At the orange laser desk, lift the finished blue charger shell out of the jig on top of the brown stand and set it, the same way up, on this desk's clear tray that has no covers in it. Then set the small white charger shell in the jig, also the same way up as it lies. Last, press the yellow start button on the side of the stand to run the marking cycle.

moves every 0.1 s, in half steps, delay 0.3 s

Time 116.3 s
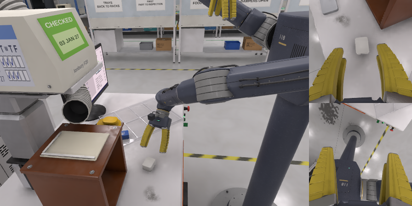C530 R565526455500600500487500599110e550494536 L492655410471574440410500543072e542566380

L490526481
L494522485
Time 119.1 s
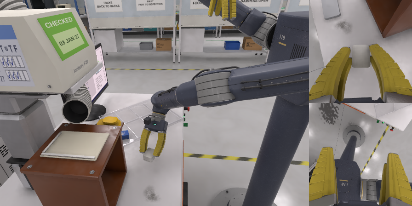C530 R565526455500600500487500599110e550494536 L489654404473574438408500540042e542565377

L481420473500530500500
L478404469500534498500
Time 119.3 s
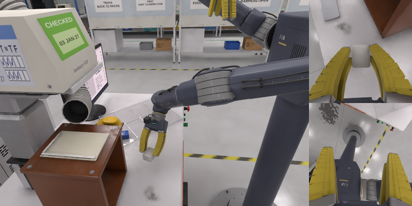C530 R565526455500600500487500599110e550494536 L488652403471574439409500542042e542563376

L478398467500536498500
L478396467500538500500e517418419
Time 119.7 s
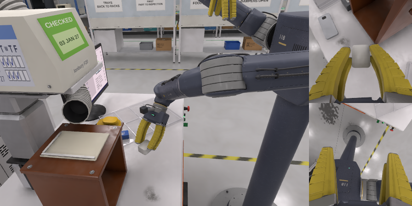C530 R565526455500600500487500599110e550494536 L485635398459574447421500561042e541550364

L470408468500538500500e532440424
L466414467500538500500e534452424
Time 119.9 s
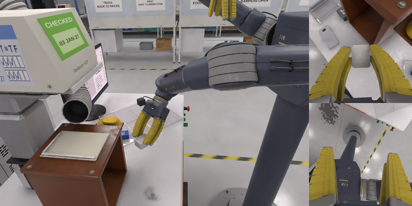C530 R565526455500600500487500599110e550494536 L482624394452574454431500572042e543541355

L462420467500538500500
L456432466500538500500
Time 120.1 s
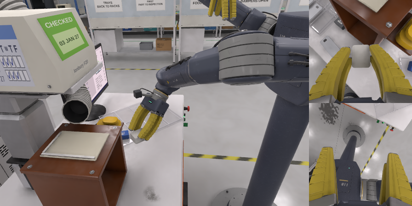C530 R565526455500600500487500599110e550494536 L480614391446574461441500581042e546533347

L450440467500538500500
L438460468502538500500
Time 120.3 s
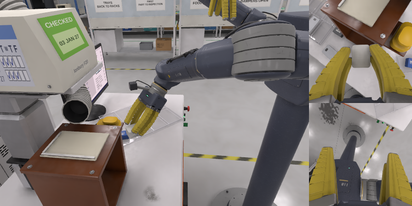C530 R565526455500600500487500599110e550494536 L476605387441574468453500588042e549528339

L426476466502538502500
L414500464500538502500
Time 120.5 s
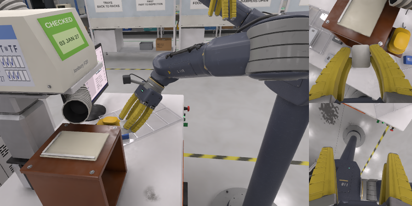C530 R565526455500600500487500599110e550494536 L471598384438575477466501594042e553525332

L405516467500538502500
L409528474502532500500
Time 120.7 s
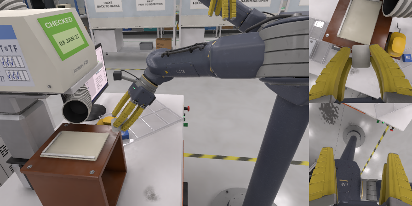C530 R565526455500600500487500599110e550494536 L464594381435575486479500598042e556525327

L418532481502524502500
L435532491500514502500
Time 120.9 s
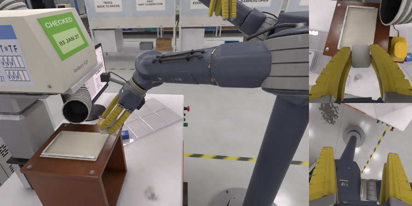C530 R565526455500600500487500599110e550494536 L455594377434575495493501600042e556528324

L450532497
L463530503500502500500
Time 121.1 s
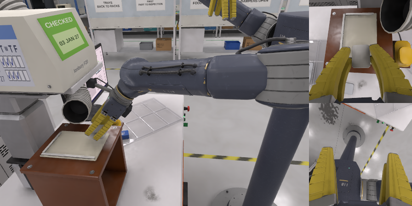C530 R565526455500600500487500599110e550494536 L445597374434575503504500600042e555533324

L473526505500500500515
L486516502
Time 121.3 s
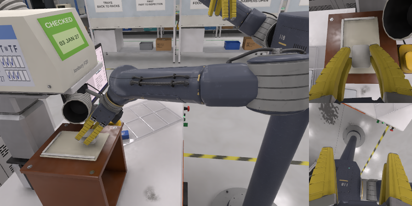C530 R565526455500600500487500599110e550494536 L439600374434575506508500600042e553538328

hold
hold
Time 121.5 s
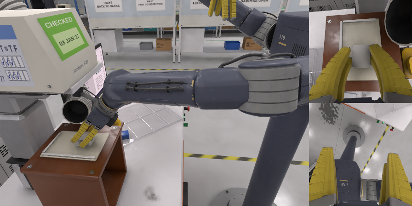C530 R565526455500600500487500599110e550494536 L435603374434575506509500600042e551542331

hold
hold
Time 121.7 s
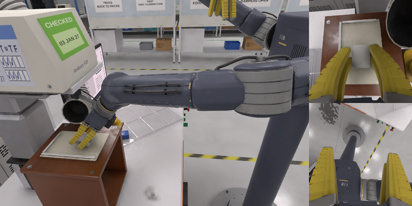C530 R565526455500600500487500599110e550494536 L434604374434575506509500600042e550543333

hold
hold
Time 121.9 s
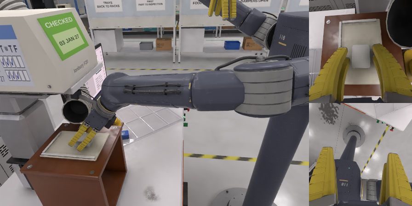C530 R565526455500600500487500599110e550494536 L434604374434575506509500600058e550543333

L512490500
L527480497
L547468496
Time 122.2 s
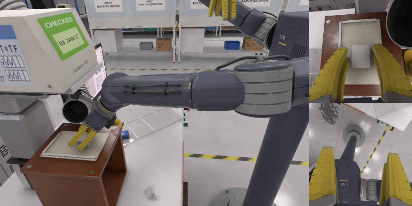C530 R565526455500600500487500599110e550494536 L434604374434575506508500600058e550543333

L561462498500500500495
L565462515
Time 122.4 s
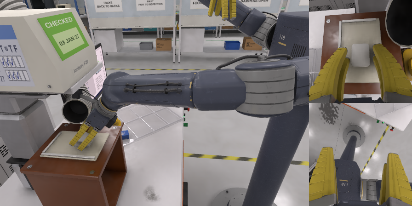C530 R565526455500600500487500599110e550494536 L436603374434574506508500600058e550543332

L560474536500502500478
L541494568
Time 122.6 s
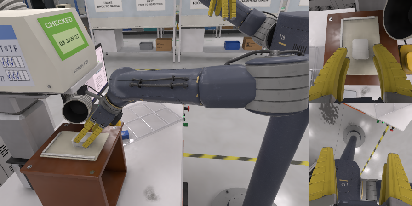C530 R565526455500600500487500599110e550494536 L441599374433574505508500600058e552539328

L522510590500500498474
L512522605
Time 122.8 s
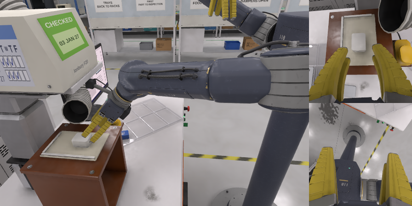C530 R565526455500600500487500599110e550494536 L448595375433574506508500600051e555535323

L513524603500500498477
L513522597
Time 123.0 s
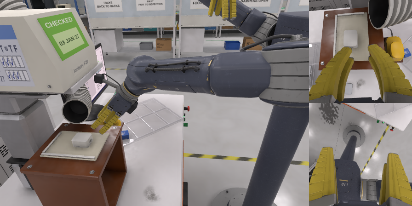C530 R565526455500600500487500599110e550494536 L452595383433574506509500600035e556532323

L511518588500500500485
L507514568
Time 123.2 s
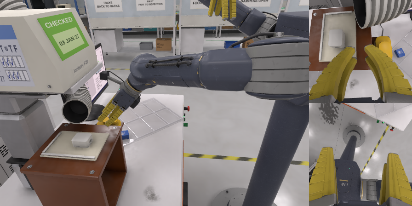C530 R565526455500600500487500599110e550494536 L453598394433574506509500600019e552532330

L506508545
L503504521
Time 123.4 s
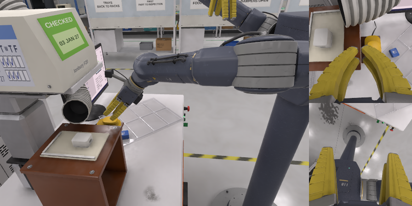C530 R565526455500600500487500599110e550494536 L454599401433574506509500600007e550533336

hold
hold
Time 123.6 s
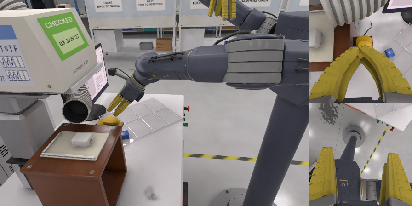C530 R565526455500600500487500599110e550494536 L455601409433574506509500600000e547533342

hold
hold
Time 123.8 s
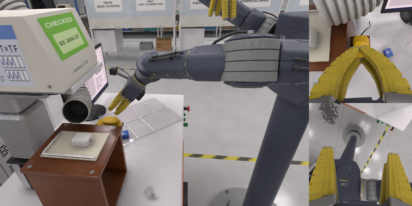C530 R565526455500600500487500599110e550494536 L455601412433574506509500600000e547534344

L492506501
L482512502
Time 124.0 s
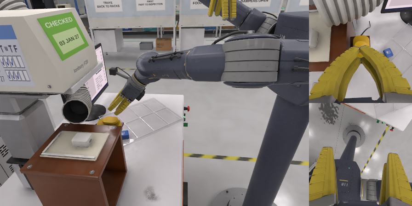C530 R565526455500600500487500599110e550494536 L455601412433574506509500600000e547534344

L473522503e492528515
L471526502e492534517
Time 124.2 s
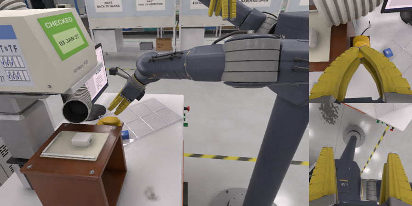C530 R565526455500600500487500599110e550494536 L455601412433574506509500600000e547534344

L480528501
L490524503
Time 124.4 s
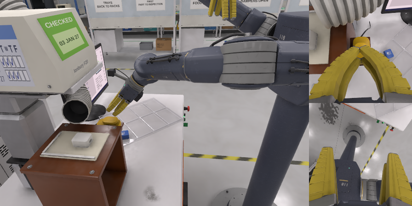C530 R565526455500600500487500599110e550494536 L453603412433574506509500600000e546535345

L496520499
L500516500
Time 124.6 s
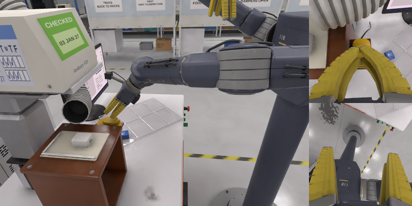C530 R565526455500600500487500599110e550494536 L451605412434575506509500600000e545539347

L500510500
hold
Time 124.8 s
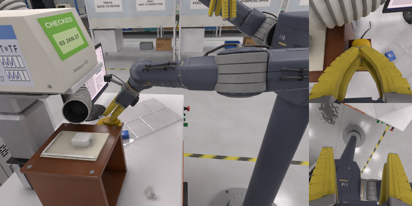C530 R565526455500600500487500599110e550494536 L449608413434575506509500600000e545541348

hold
L506490499
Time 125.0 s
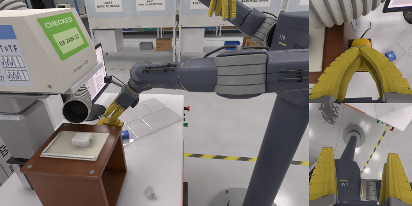C530 R565526455500600500487500599110e550494536 L449610413433574506509500600000e545542348

L514472498500500500507
L527454497
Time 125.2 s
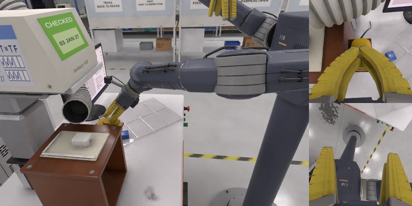C530 R565526455500600500487500599110e550494536 L449610413433574506509500600000e545542348

L535442497500500500514
L549446496
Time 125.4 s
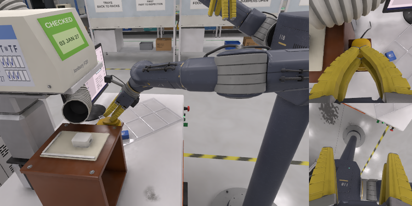C530 R565526455500600500487500599110e550494536 L450608413433574506509500600000e545541348

L561454496500500500521
L569460495
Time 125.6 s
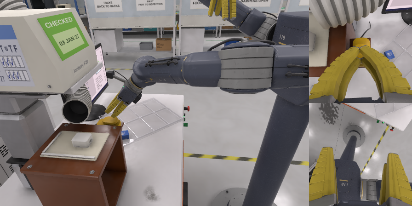C530 R565526455500600500487500599110e550494536 L453603412433574506509500600000e546538346

L573464494500500498513
L575468494
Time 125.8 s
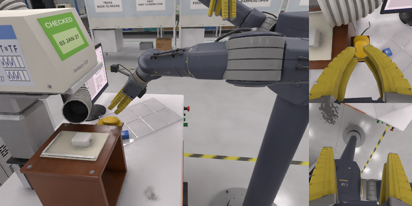C530 R565526455500600500487500599110e550494536 L459597412433574506509500600020e547532342

L575470494500500498515
L575472494
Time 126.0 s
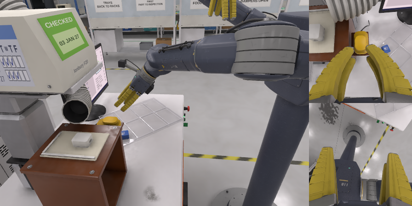C530 R565526455500600500487500599110e550494536 L466593411433574506509500600031e550528338

L577472494500500498516
L577472494
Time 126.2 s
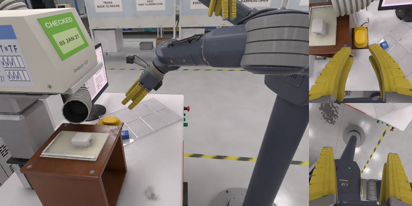C530 R565526455500600500487500599110e550494536 L474590411433574506509500600044e552523335

L577472494498500500517
L577474494
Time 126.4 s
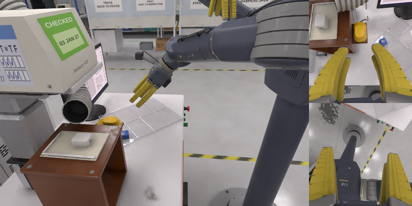C530 R565526455500600500487500599110e550494536 L482587410433574506509500600057e555519331

L575474494500500498518
L575474494
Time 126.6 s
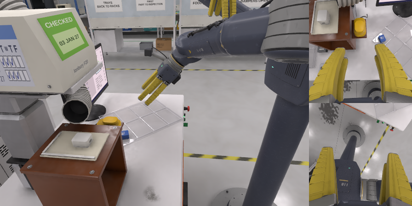C530 R565526455500600500487500599110e550494536 L488584409433574506509500600067e558515329

L573474494500500498512
L561478496
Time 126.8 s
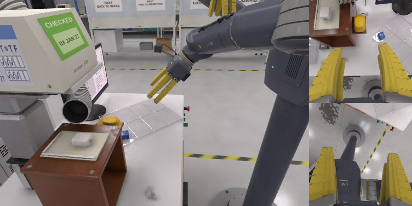C530 R565526455500600500487500599110e550494536 L498581408433574506509500600083e560512326

L543484498e511486491
L523492497
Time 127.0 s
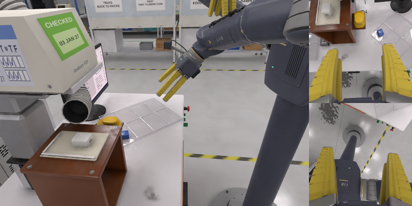C530 R565526455500600500487500599110e550494536 L506578407433574506509500600096e563508324

hold
hold
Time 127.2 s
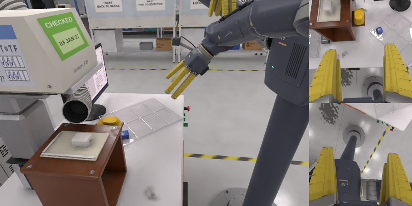C530 R565526455500600500487500599110e550494536 L512576407433574506509500600101e565505323

hold
hold
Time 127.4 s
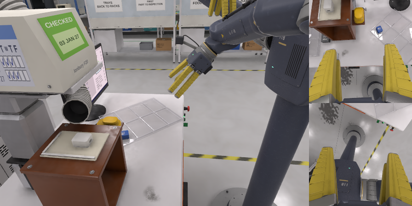C530 R565526455500600500487500599110e550494536 L514575407433574506509500600101e566505322

hold
hold
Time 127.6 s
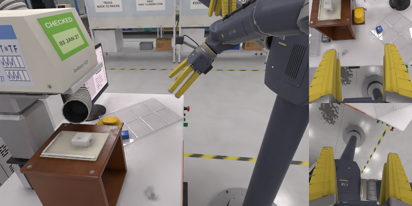C530 R565526455500600500487500599110e550494536 L514575407433574506509500600101e566505322

hold
hold
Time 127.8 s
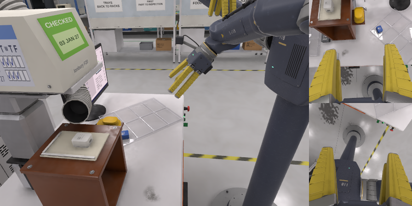C530 R565526455500600500487500599110e550494536 L514575407433574506509500600101e566505322

hold
hold
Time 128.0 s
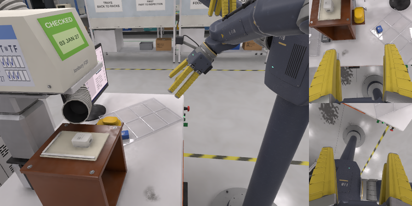C530 R565526455500600500487500599110e550494536 L514575407433574506509500600101e566505322

hold
hold
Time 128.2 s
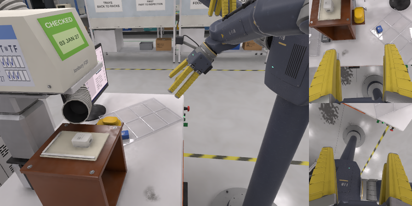C530 R565526455500600500487500599110e550494536 L514575407433574506509500600101e566505322

done
